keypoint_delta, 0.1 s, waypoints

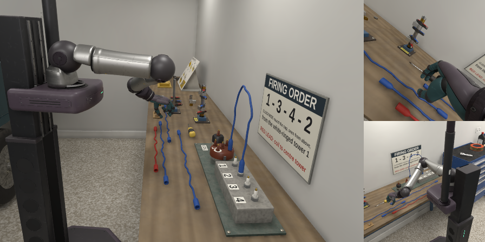R -68 437 1382, 22 96 17, 93 -26 27, 30, tips 15 24 124, 23 69 126, 6 69 125, -10 40 66, -22 39 59. Base. Camera 1329, 1 32 95, 100 -5 0

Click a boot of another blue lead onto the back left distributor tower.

R478518532491494526485499517t500500500i500500500m500500500r500500499l500500499 B500500500
